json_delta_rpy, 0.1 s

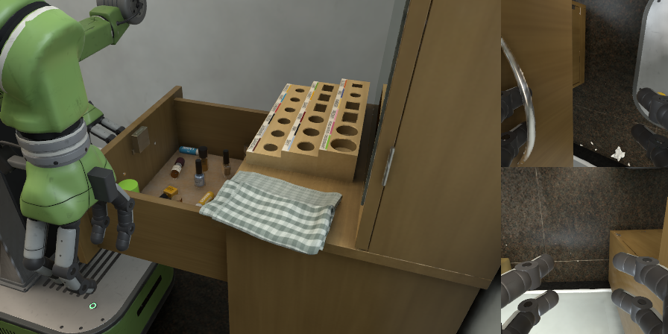R 452 -362 207, 0 0 -100, 0 100 0, 50, tips 18 -33 147, 18 33 147, -18 33 147, -18 -33 147. L 198 5 54, 50 0 -87, -87 1 -50, 90, tips 18 53 147, 18 -54 146, -18 -54 147, -18 52 147. Base. Camera 725 -613 564, -24 78 -57, 95 30 1

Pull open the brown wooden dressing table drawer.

{"left": {"position": {"x": 1.4, "y": -0.4, "z": 12.3}, "grip": 0.79, "thumb": {"thumb_x": 0.0, "thumb_y": 4.5, "thumb_z": 0.0}, "index": {"index_x": 0.0, "index_y": -5.5, "index_z": 0.4}, "middle": {"middle_x": 0.0, "middle_y": -5.4, "middle_z": 0.3}, "ring": {"ring_x": 0.0, "ring_y": 4.4, "ring_z": 0.0}}}
